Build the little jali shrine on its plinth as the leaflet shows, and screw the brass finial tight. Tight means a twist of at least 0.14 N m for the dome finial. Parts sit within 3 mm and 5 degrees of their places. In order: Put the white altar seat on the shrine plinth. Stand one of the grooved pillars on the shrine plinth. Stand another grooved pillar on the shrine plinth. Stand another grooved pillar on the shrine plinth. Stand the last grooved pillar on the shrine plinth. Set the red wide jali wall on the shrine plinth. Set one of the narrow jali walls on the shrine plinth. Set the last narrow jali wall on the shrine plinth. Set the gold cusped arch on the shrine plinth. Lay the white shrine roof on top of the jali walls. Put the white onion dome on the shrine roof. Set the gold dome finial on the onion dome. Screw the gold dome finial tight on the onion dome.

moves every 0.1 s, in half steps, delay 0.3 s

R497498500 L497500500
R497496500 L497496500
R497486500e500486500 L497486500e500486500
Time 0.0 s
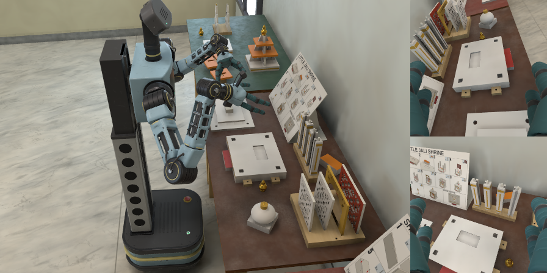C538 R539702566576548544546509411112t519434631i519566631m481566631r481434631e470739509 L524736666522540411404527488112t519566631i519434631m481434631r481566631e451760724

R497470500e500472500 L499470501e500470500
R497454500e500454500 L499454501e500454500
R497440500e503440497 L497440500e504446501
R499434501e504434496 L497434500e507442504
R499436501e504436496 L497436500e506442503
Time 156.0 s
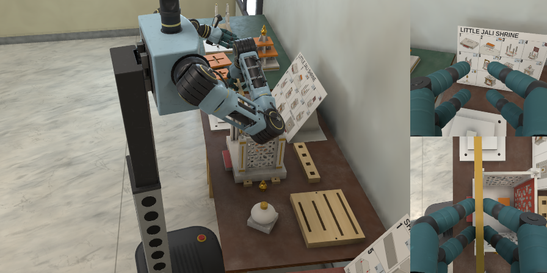C538 R527703594496590543600500509001t519492630i519509630m481509630r481492630e541689503 L527698682587544523526500403018t519517631i519483631m481483631r481517631e422700626

L501496469503540503500
L501496466503546503500
L502494464503548503500r500503500
L502494464503550503500i500499500r500501500
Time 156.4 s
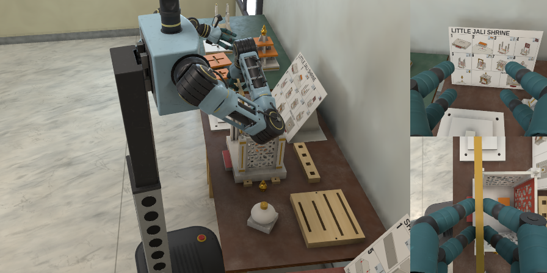C538 R527703594496590543600500509001t519492630i519509630m481509630r481492630e541689503 L527698679588545513514501401061t519539631i519462632m481462632r481538631e421699628

L504492463503550503500
L502492462503550503500
L502494462503550503500
L501494463503550503500
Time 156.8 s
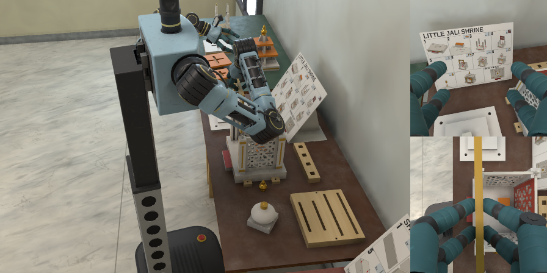C538 R527703594496590543600500509001t519492630i519509630m481509630r481492630e541689503 L528698673587547487484503401070t519543631i519457631m481457631r481543631e421695636

L502494464503550503500
L504494463502548504500
L504494463502548504500
L504494463503550503500
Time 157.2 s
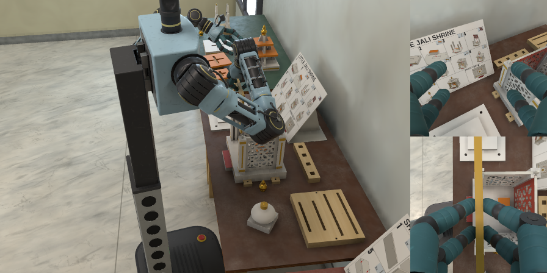C538 R527703594496590543600500509001t519492630i519509630m481509630r481492630e541689503 L529697667580549464457504410070t519543631i519457631m481457631r481543631e425693644

L504494463503550503500
L505494462504550504500
L505494462504548504500
L505494462504548504500
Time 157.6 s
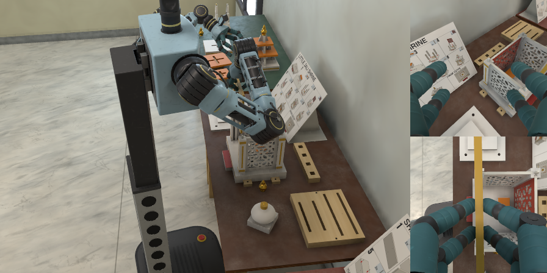C538 R527703594496590543600500509001t519492630i519509630m481509630r481492630e541689503 L529697661568550447437504423070t519543631i519457631m481457631r481543631e429690650

L504494463503548503500
L504494463503550503500
L505494462503550503500
L505494462504548504500
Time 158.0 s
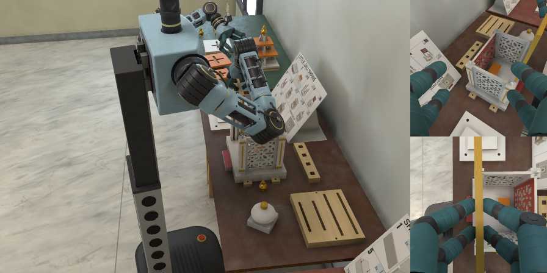C538 R527703594496590543600500509001t519492630i519509630m481509630r481492630e541689503 L530696654547553430416504446070t519543631i519457631m481457631r481543631e437685660

L504494460504548504500
L504494460503548503500
Rt500517491m500468478r500530481 L505494462503548503500
L505494462503548503500e569478519
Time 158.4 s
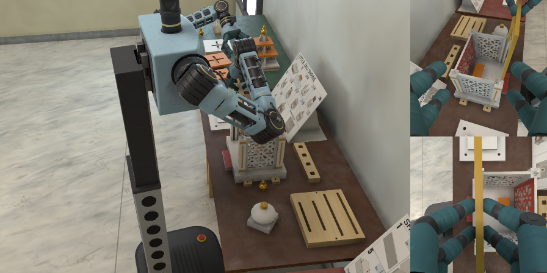C538 R527703594496590543600500509001t519492630i519509630m481509630r481492630e541689503 L531695648525555420404503472070t519543631i519457631m481457631r481543631e446680666

L504494463503546503500e567478515
L503496467503538503500e556482510
L502496474501530501500e545490503
L501496484501518501500
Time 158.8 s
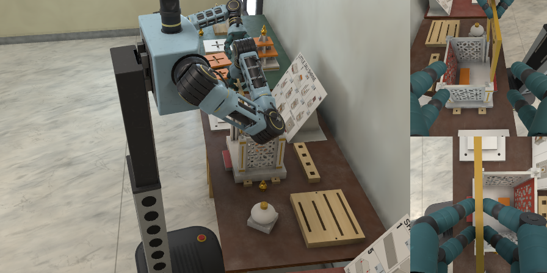C538 R527703594496590543600500509001t519492630i519509630m481509630r481492630e541689503 L532695642504556418400501496070t519543631i519457631m481457631r481543631e455677669

L498496490
hold
hold
hold
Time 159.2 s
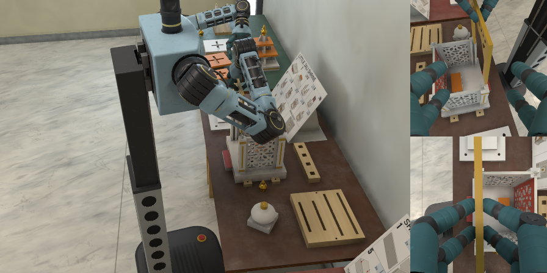C538 R527703594496590543600500509001t519492630i519509630m481509630r481492630e541689503 L532694639490557419401500513070t519543631i519457631m481457631r481543631e463675670

hold
hold
L498498496
L497498494
hold
L497498494
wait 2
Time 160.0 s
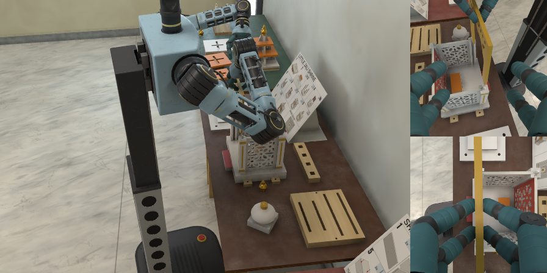C538 R527703594496590543600500509001t519492630i519509630m481509630r481492630e541689503 L532694639489557419401500513070t519543631i519457631m481457631r481543631e463675670

R498510496500502497500
R500520494
R500524494500504497500
R498522496500502497500
R500520497
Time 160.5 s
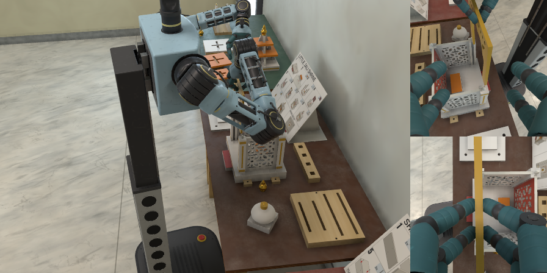C538 R527704594497590543600499509001t519492630i519509630m481509630r481492630e541689502 L532694638489557419401500513070t519543631i519457631m481457631r481543631e463675670

R499520499
hold
R498506496
R498502496
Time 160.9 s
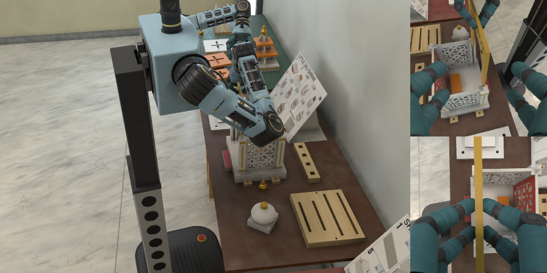C538 R527708594498590543600498508001t519492630i519509630m481509630r481492630e540690501 L532694638489557419401500513070t519543631i519457631m481457631r481543631e463675670

hold
hold
hold
hold
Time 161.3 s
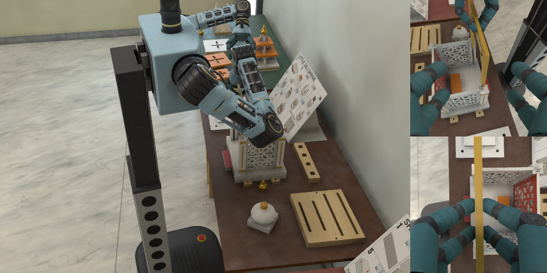C538 R527710593498590543600498508001t519492630i519509630m481509630r481492630e540691501 L532694638489557419401500513070t519543631i519457631m481457631r481543631e463675670

hold
R498498496
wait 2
R498526496
R498556496
R498586496
R498600496
R498610496
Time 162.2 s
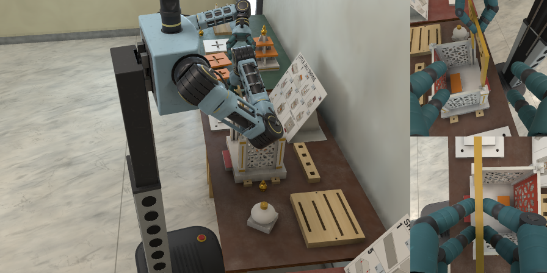C538 R527713593498590543600498508001t519492630i519509630m481509630r481492630e539692499 L532694638489557419401500513070t519543631i519457631m481457631r481543631e463675670

R498614496e475524477
R497616497e476522481
R497614497e477520487
R498600496
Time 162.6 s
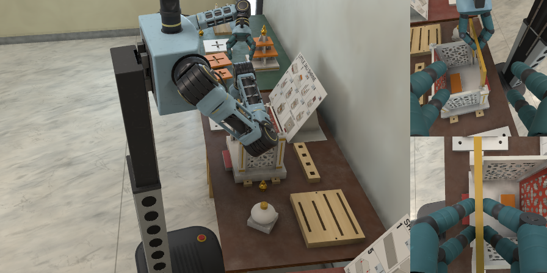C538 R527728593498590543600498508001t519492630i519509630m481509630r481492630e536695496 L532694638489557419401500513070t519543631i519457631m481457631r481543631e463675670

R498582496
R498560496
R497542497
R497524497
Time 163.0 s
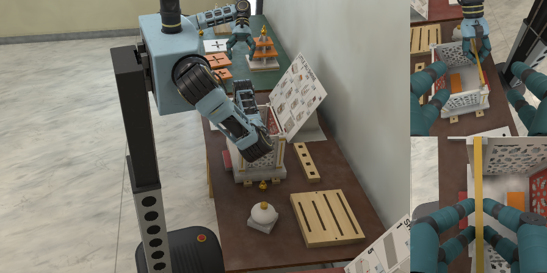C538 R527748593498590543600498508001t519492630i519509630m481509630r481492630e531699493 L532694638489557419401500513070t519543631i519457631m481457631r481543631e463675670

hold
R500504497
hold
hold
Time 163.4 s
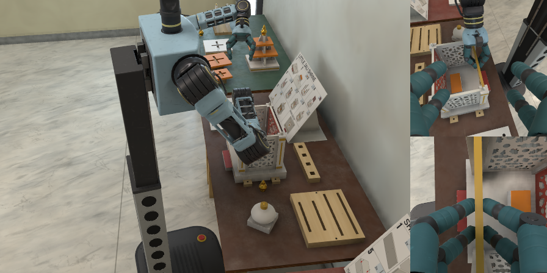C538 R527753593498590543600498508001t519492630i519509630m481509630r481492630e529700493 L532694638489557419401500513070t519543631i519457631m481457631r481543631e463675670

R500502497t500513494i500475485m500475484r500524487
R500500497t500504498i500491496m500491496r500508496
Rt500499500i500501500m500501500r500499500
Rt500497500i500503500m500503500r500497500
Rt500496500i500505500m500505500r500496500
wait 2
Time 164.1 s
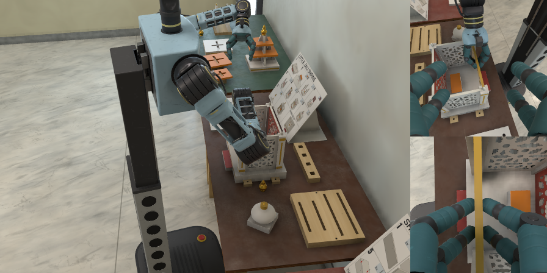C538 R527753593498590543600498508004t519490630i519510630m481510630r481490631e529700493 L532694638489557419401500513070t519543631i519457631m481457631r481543631e463675670

Rt500498500i500502500m500502500r500497500
Rt500498500i500502500m500502500r500497500
Rt500497501
Rr500498500 Lt500497500i500502500m500502500r500497500
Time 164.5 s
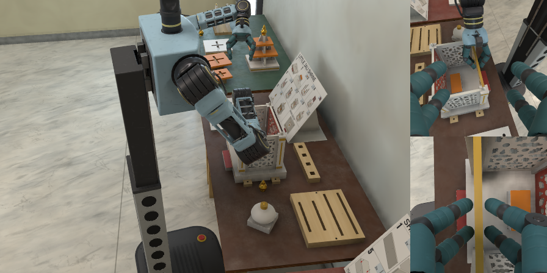C538 R527753593498590543600498508013t519486630i519515630m481515630r481486631e529700493 L532694638489557419401500513070t519543631i519457631m481457631r481543631e463675670

R499480499i500501501m500501501 L496512504504496501500t500487500i500512500m500512500r500488500e490490505
R498454496 L494530516510490504500r500488500e481476512
R506432487503500500500 L492556530519482506500t500490500i500512500m500512500r500489500e470468516
R517420472506502500500 L488578543526476510500i500505500m500505500r500495500
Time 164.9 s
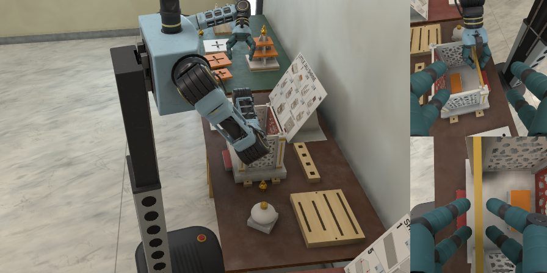C538 R527752593498590543600498508017t519483631i519516631m481516631r481484631e529700493 L532695639490558419401500512064t519539631i519459631m481459631r481540631e463675670

R536420449510502501500 L487592550530470511500
R556426424516504501500 L487598553533468511500t500494499i500509498m500509498r500491498
R570430407518504500500e513456385 L486600555535468512500t500499500i500501500m500502500r500499500
R577432397521504500500e506446374 L486600555535468512500e474496498
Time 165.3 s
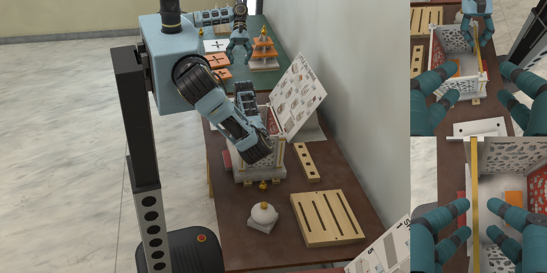C538 R530740590499589545600498507018t519483631i519517631m481517631r481483631e532698488 L531706645496566425400494500044t519530631i519469631m481469631r481530631e457670672

R578432395521504500500 L486602555535468512500e479502497
R578432395521506500500 L486602557536466511500e484506497
R578432395521506500500 L486602557536466511500t500501500m500499500
R578432395523504499500 L486602557536468511500
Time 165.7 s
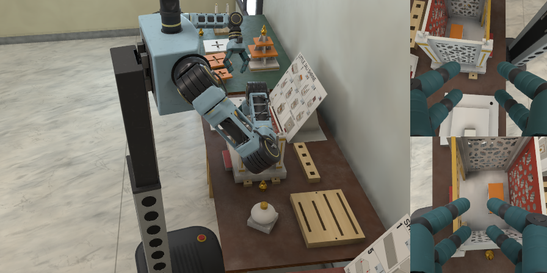C538 R542729575500583555600498504018t519483631i519517631m481517631r481483631e534690469 L529723655503579438403488480041t519528631i519471631m481472631r481528631e453669673

R580432394524504500500 L486602555535468512500
R580432394524506500500 L487602553536468514500
R581432395523506502500 L489604554536466514500
R581432395523506499500 L489604554536466511500
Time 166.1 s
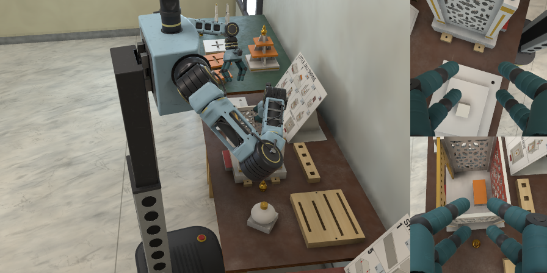C538 R554718559501576565600497502018t519483631i519517631m481517631r481483631e530678450 L527740665507589455409487461042t519529631i519471631m481471631r481529631e451671672

R581430395523506499500 L489604554536466511500
R581432395523506499500 L487604556536468511500
R581430395524506500500 L489602554535468512500
R581432395524506500500 L490598553535468512500
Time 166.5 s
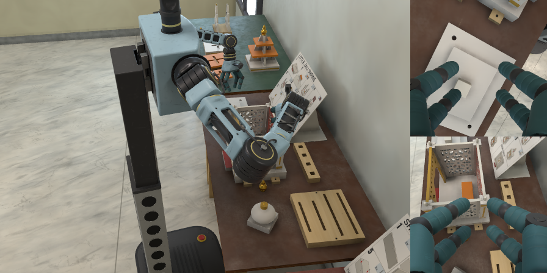C538 R568707542503568573600498498018t519483631i519517631m481517631r481483631e523665438 L525758674506596474419490442042t519529631i519471631m481471631r481529631e453676669

R582432394524506500500 L492586544530472511500
R581430395523506499500 L495570536526478507500
R580432397523504499500 L497546524517486505500
R577432400523504499500 L496524513511492502500
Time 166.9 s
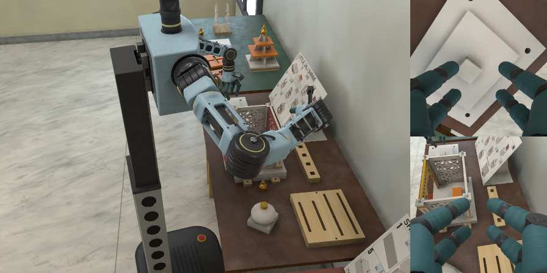C538 R579698528504559580600499495018t519483631i519517631m481517631r481483631e519658434 L523773683503599490430495429042t519529631i519471631m481471631r481529631e456682666

R566440412520504499500
R553452427517504499500
R534468450511504499500
R518482474 L499500499
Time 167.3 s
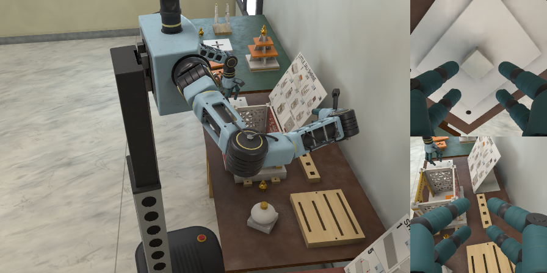C538 R594685510506548587600500493018t519483631i519517631m481517631r481483631e519656433 L523780687500600499436500423042t519529631i519471631m481471631r481529631e461687663

hold
hold
R499498499
hold
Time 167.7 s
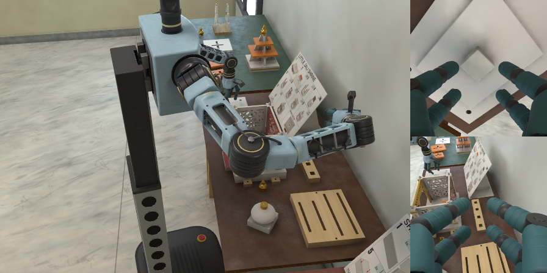C538 R598681504508544590600500491018t519483631i519517631m481517631r481483631e520657434 L523780687500600500436500423042t519529631i519471631m481471631r481529631e461687663

hold
hold
L499500501
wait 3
R497500500 L499518501
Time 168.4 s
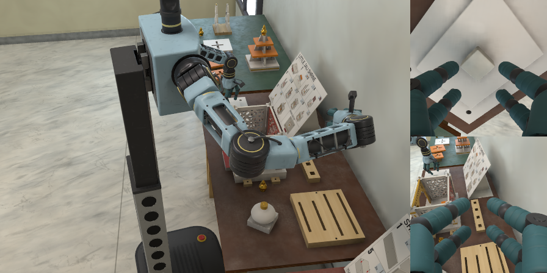C538 R599681504508544590600500491018t519483631i519517631m481517631r481483631e520657434 L523780687500600500436500423042t519529631i519471631m481471631r481529631e461687662

L497538503
L497554503
L499558501
R497498500 L499556499
L499550499
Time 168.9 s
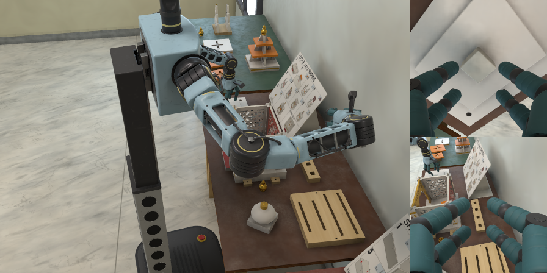C538 R598681504508544590600500491018t519483631i519517631m481517631r481483631e520657434 L523784687500600500436500423042t519529631i519471631m481471631r481529631e464690660

L499536499
L497522500
hold
hold
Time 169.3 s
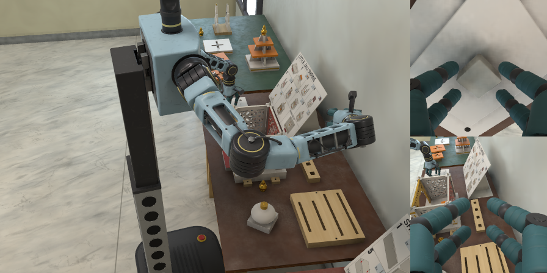C538 R599681504508544590600500491018t519483631i519517631m481517631r481483631e520657434 L523793688500600499436500423042t519529631i519471631m481471631r481529631e470693656

L500500500
Lt500494500i500507500m500506500r500494500
Lt500488500i500513500m500512500r500488500
Lt500488500i500513500m500512500r500488500
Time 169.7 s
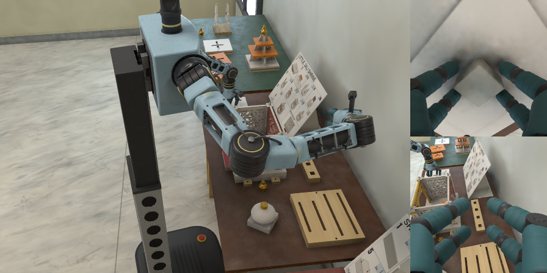C538 R598681504508544590600500491018t519483631i519517631m481517631r481483631e520657434 L523795688500600500436500423042t519529631i519471631m481471631r481529631e471694655

Lt500494500i500506500m500506500r500494500
Lt500496498i500508497m500508497r500492497
Lt500490495i500518491m500517492r500483492
Lt500486494i500523489m500522490r500478490
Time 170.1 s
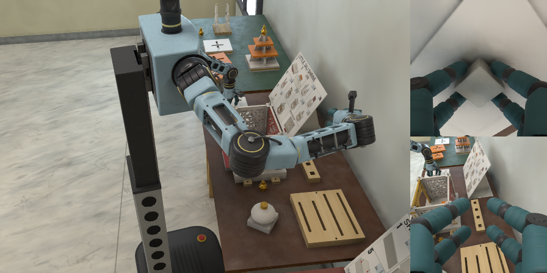C538 R599681504508544590600500491018t519483631i519517631m481517631r481483631e520657434 L523795687500600500436500423023t519520631i519481632m481481632r481520631e471694655

Lm500520491
L497496500i500520491m500518492
hold
hold
hold
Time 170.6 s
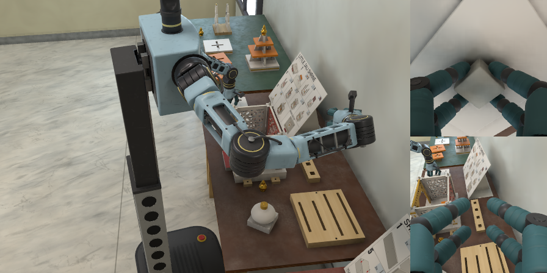C538 R599681504508544590600500491018t519483631i519517631m481517631r481483631e520657434 L523796688500600500436500423018t519518630i519483630m481484630r481518630e471694655

hold
L497494500
hold
hold
L499494499
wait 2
L499474499
L500452497
L501424490t499486494i500523488m500521490r500477489
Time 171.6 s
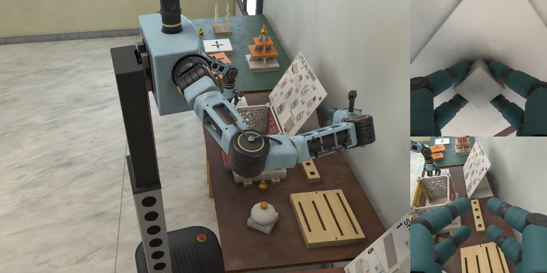C538 R599681504508544590600500491018t519483631i519517631m481517631r481483631e520657434 L523795688500600500436500423018t519518630i519483630m481484630r481518630e471694655

L502402480t499484493i500527486m500524488r500474487
L505382467t499481491i500529483m500527485r500471484e442446550
L509368454t499482492i500529484e450438549
L510362444e458436546
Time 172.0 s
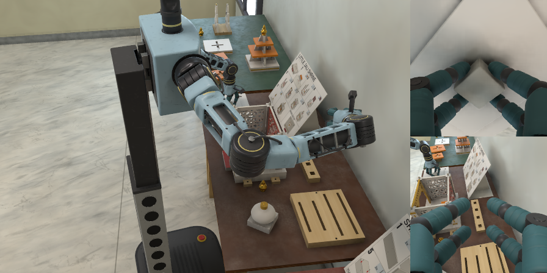C538 R599681504508544590600500491018t519483631i519517631m481517631r481483631e520657434 L523786687500600500436501423018t519517629i519483630m481484630r481517630e463690660

L510360441e467436540
L511360443e478438534
L511360443e487442529
L512362438e494448524
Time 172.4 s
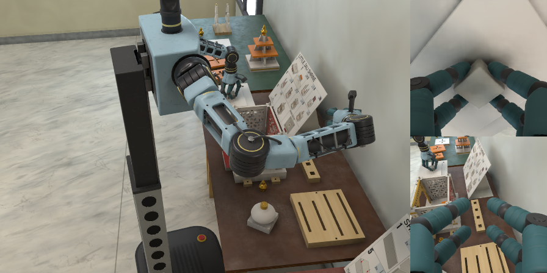C538 R599681504508544590600500491018t519483631i519517631m481517631r481483631e520657434 L525765679501600501436501423017t519517629i519484630m481484630r481517630e455680668

L514366431e502458518
L518380417e513480509
L523400400e527510497
L529432381e543540485
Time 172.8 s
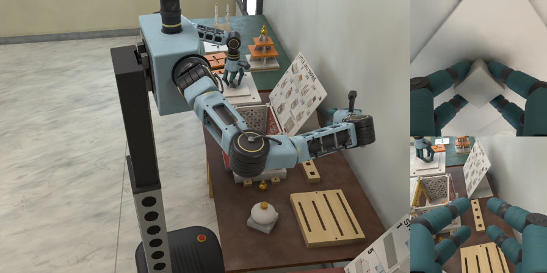C538 R599681504508544590600500491018t519483631i519517631m481517631r481483631e520657434 L528743669501600501436501423017t519517629i519484630m481484630r481517630e453670672

L533458368e558562472
L535478359e570572461
L537488355e578574452
L535494354e582570445
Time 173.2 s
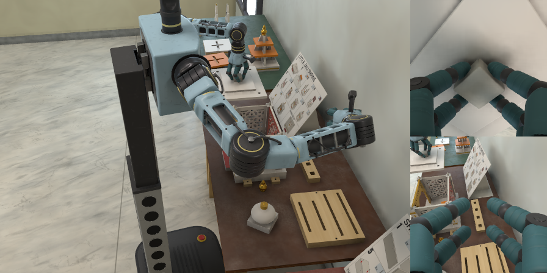C538 R599681504508544590600500491018t519483631i519517631m481517631r481483631e520657434 L532731652500600500436500423017t519517629i519484630m481484630r481517630e458674671

L535494354e586564438
L535494354e589554432
L534494355e594536434
L534496358e597516440
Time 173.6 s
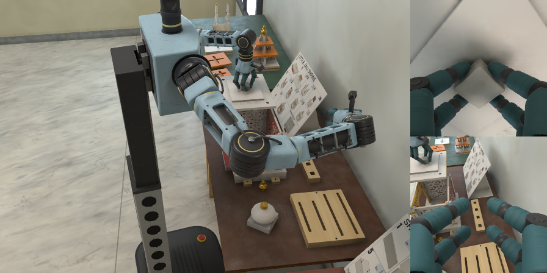C538 R599681504508544590600500491018t519483631i519517631m481517631r481483631e520657434 L539730629500600500436500423017t519517629i519484630m481484630r481517630e471686662

L531498367e592506443
L524512395e568504451
L515526430
L505526464
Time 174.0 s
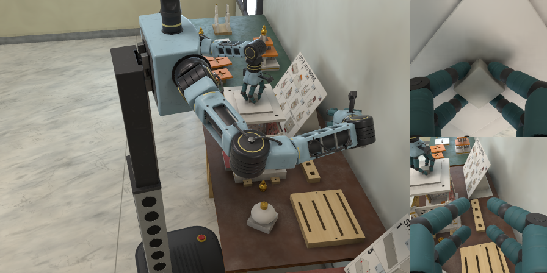C538 R599682504508544590600500491018t519483631i519517631m481517631r481483631e520657434 L545730605500600501436500423017t519517629i519484630m481484630r481517630e486690652

L499514486
hold
hold
hold
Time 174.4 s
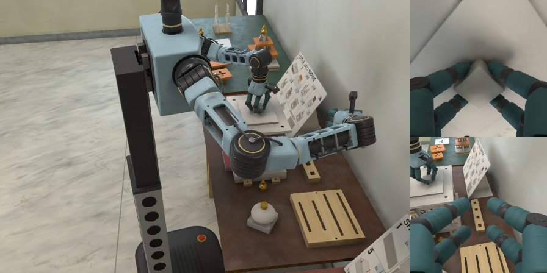C538 R599682504508544590600500491018t519483631i519517631m481517631r481483631e520657434 L547734596500600500436500423017t519517629i519484630m481484630r481517630e491691647

hold
hold
hold
L496498504
hold
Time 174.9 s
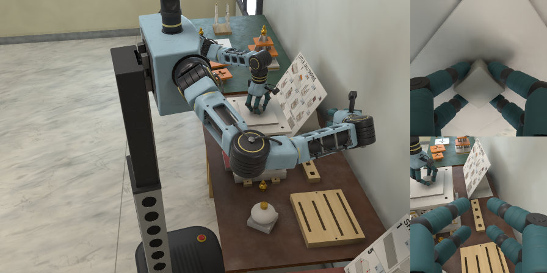C538 R599682504508544590600500491018t519483631i519517631m481517631r481483631e520657434 L547734596500600500436500423017t519517629i519484630m481484630r481517630e491692647

hold
hold
L497496500
hold
hold
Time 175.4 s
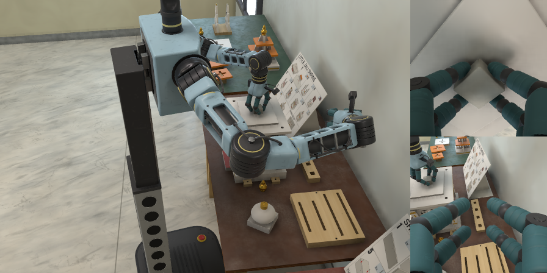C538 R599682504508544590600500491018t519483631i519517631m481517631r481483631e520657434 L547735596500600500436500423017t519517629i519484630m481484630r481517630e491692647

L497504500
L497512500
L497518500
L497518500
L497520500
L497520500501500499500
